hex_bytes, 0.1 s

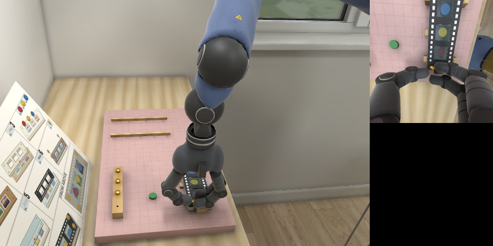R 57 588 560, 0 100 0, 99 0 15, 4, tips 0 -16 159, 15 15 161, -15 6 158. Camera 1502, 3 55 84, 100 -6 0

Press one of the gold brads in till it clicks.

80F8217DD800800800EA980080080080080080080082F80D
